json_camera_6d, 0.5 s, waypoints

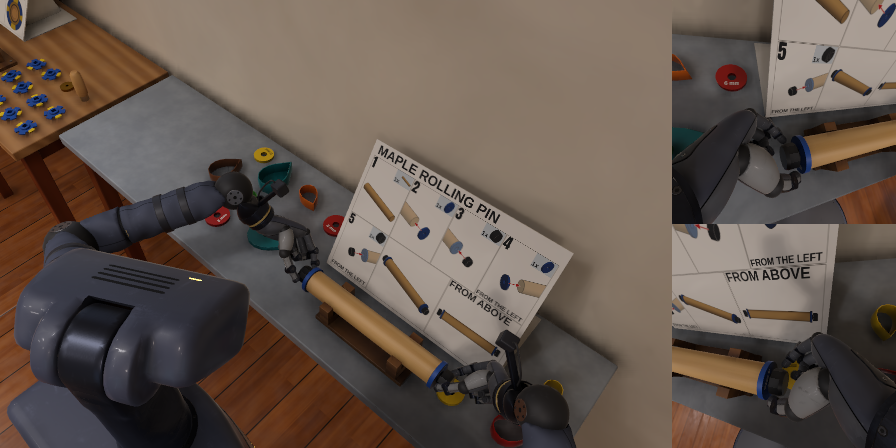R 202 278 994, -75 23 62, 59 -18 79, 28, tips 14 16 124, 15 77 125, 7 43 71, -10 41 62, -22 40 56. L -64 97 1145, 30 95 1, -59 20 -78, 29, tips 15 -17 124, 15 -77 126, 6 -44 71, -10 -40 63, -22 -40 56. Base. Camera 1795, 0 -65 -76
{"right": {"position": [0.202, 0.278, 0.994], "rotation": [-0.297, -0.955, 0.001, 0.589, -0.182, 0.788], "gripper": 0.028, "thumb": [0.014, 0.016, 0.124], "index": [0.015, 0.077, 0.125], "middle": [0.007, 0.043, 0.071], "ring": [-0.010, 0.041, 0.062], "little": [-0.022, 0.040, 0.056]}, "left": {"position": [-0.064, 0.097, 1.145], "rotation": [0.744, -0.230, -0.627, -0.595, 0.199, -0.779], "gripper": 0.029, "thumb": [0.015, -0.017, 0.124], "index": [0.015, -0.077, 0.126], "middle": [0.006, -0.044, 0.071], "ring": [-0.010, -0.040, 0.063], "little": [-0.022, -0.040, 0.056]}, "base": [0.000, 0.000, 0.000]}

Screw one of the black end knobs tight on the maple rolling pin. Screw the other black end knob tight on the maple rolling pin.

{"right": {"position": [0.201, 0.278, 0.992], "rotation": [-0.631, -0.716, -0.298, 0.655, -0.698, 0.288], "gripper": 0.029, "thumb": [0.014, 0.016, 0.124], "index": [0.015, 0.077, 0.125], "middle": [0.006, 0.043, 0.074], "ring": [-0.010, 0.041, 0.066], "little": [-0.022, 0.040, 0.058]}, "left": {"position": [-0.062, 0.099, 1.148], "rotation": [0.960, -0.180, -0.216, -0.269, -0.367, -0.890], "gripper": 0.029, "thumb": [0.015, -0.016, 0.124], "index": [0.015, -0.077, 0.126], "middle": [0.006, -0.043, 0.074], "ring": [-0.010, -0.040, 0.066], "little": [-0.021, -0.040, 0.059]}, "base": [0.000, 0.000, 0.000]}
